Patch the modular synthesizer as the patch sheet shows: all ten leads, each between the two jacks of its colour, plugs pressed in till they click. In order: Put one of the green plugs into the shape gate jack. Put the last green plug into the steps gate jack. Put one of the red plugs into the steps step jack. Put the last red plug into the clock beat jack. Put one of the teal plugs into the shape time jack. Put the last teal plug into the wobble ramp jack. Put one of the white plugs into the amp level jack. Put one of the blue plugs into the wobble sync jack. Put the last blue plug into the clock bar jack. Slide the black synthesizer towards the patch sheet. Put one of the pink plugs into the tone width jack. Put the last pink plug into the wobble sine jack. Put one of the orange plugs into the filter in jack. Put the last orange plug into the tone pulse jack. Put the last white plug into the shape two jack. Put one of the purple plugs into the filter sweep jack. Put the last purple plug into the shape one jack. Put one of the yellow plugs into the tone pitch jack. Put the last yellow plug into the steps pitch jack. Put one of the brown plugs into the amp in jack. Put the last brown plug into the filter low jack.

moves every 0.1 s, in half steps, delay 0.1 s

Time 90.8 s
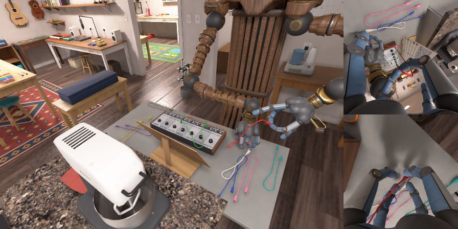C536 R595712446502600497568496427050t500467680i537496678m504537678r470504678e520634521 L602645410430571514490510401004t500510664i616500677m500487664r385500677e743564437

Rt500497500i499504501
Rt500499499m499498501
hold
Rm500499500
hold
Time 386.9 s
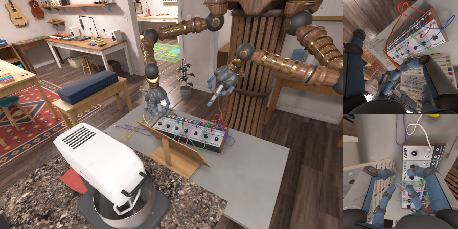C536 R463666483500600498595500530052t500464679i536500679m500536679r464500679e457573587 L555635476455586524583550474003t500511663i621500674m500488663r379500674e677597413

L591484431522468500500e648524538
L590482429524468499500t500479480i498500501m500532468r502500501e644520547
L588478425524470499500t500479479m500532467
L585474424526470498500t500478479i497500501m500533466r502500501
L582472422525470497500
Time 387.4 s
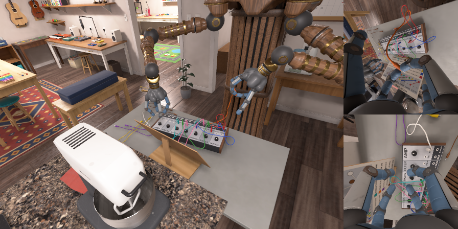C536 R463666483500600498595500530052t500464679i536500679m500536679r464500679e457573587 L579629456447580529584552513003t500511663i619500675m500488663r381500675e716603428

L576472420525470497500t500477478i498500501m500534464r502500501e580498549
L568470417528472497500e565494541
L561468412528472497500t500477477i498500501m499535463r502500501e547492532
L553466409528472497500e533490522
L546464408530472497500e520486508
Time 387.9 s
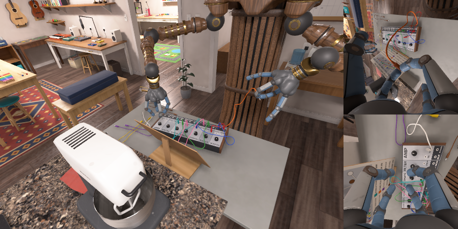C536 R463666483500600498595500530052t500464679i536500679m500536679r464500679e457573586 L597621432440573533577542548003t500511663i617500676m500488663r383500676e734602440

L538462410530474497500e506480495
L532460412528476497500e501476488
L525456416525476497500
L519456421525476497500r501500500
L514456428523480497500
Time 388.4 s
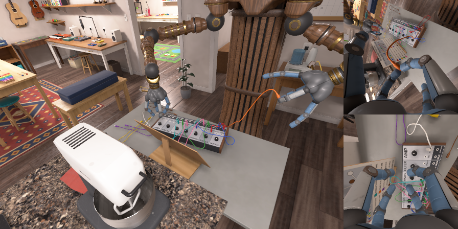C536 R463666482500600498595500530052t500464679i536500679m500536679r464500679e457573586 L605609407433565536563523574003t500511663i616500677m500488663r383500677e735596437

L510458435520482499500
L504462440517484498500e483468475
L500464446517486498500e482466473
L497466454514486497500
L495470462513488498500
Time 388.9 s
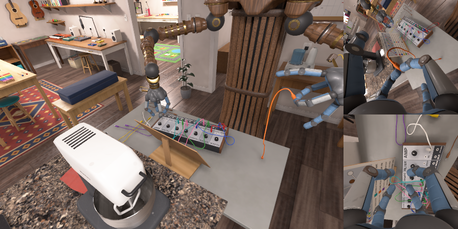C536 R463666482500600498595500530052t500464679i536500679m500536679r464500679e457574586 L606599391429560537551507586003t500511663i616500677m500488663r384500677e731588431

L495470471511492499500
L496474479506494499500
L497476486504494500500
L498478492504496500500
L499482498
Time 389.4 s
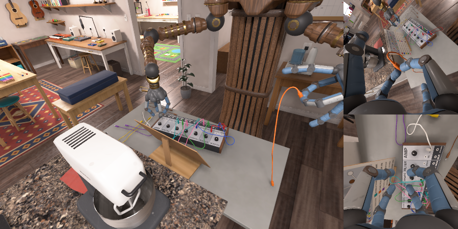C536 R463666482500600498595500530052t500464679i536500679m500536679r464500679e457573586 L605592384428558538546500589003t500511663i616500677m500488663r384500677e727583427

L499488503
hold
hold
L501498502
hold
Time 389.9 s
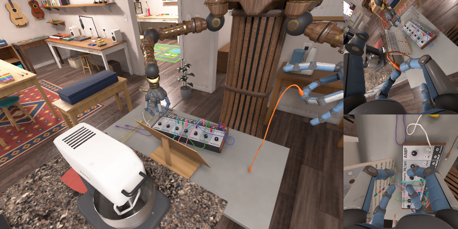C536 R463666482500600498595500530052t500464679i536500679m500536679r464500679e457573586 L605591384428558538546500589003t500511663i616500677m500488663r384500677e727583427

hold
hold
L500498504
L499498507
hold
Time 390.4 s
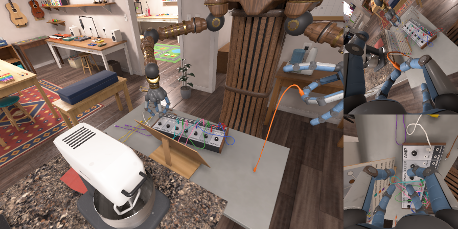C536 R463666482500600498595500530052t500464679i536500679m500536679r464500679e457573586 L605591384428558538546500589003t500510663i616500677m500488663r384500677e727583427

hold
L499498503m500535462
hold
hold
hold
